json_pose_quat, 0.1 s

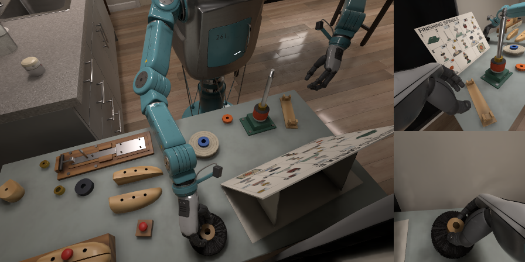R 754 -420 47, 32 32 -89, 71 -71 0, 22, tips 16 21 124, 15 72 125, 6 44 72. L 481 161 131, -20 -41 -89, -90 44 0, 33, tips 15 -23 124, 23 -71 125, 7 -71 125. Base. Camera 865 -467 661, -56 22 -80, 43 90 -5
{"right": {"position": [0.754, -0.420, 0.047], "rotation": [0.089, -0.899, -0.372, -0.215], "gripper": 0.022, "thumb": [0.016, 0.021, 0.124], "index": [0.015, 0.072, 0.125], "middle": [0.006, 0.044, 0.072]}, "left": {"position": [0.481, 0.161, 0.131], "rotation": [0.199, 0.516, -0.824, 0.126], "gripper": 0.033, "thumb": [0.015, -0.023, 0.124], "index": [0.023, -0.071, 0.125], "middle": [0.007, -0.071, 0.125]}, "base": [0.000, 0.000, 0.000]}

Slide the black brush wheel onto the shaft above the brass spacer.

{"right": {"position": [0.750, -0.419, 0.062], "rotation": [0.089, -0.898, -0.373, -0.215], "gripper": 0.008, "thumb": [0.016, 0.028, 0.123], "index": [0.016, 0.064, 0.124], "middle": [0.006, 0.044, 0.069]}, "left": {"gripper": 0.034, "thumb": [0.016, -0.024, 0.124], "middle": [0.007, -0.072, 0.125]}}
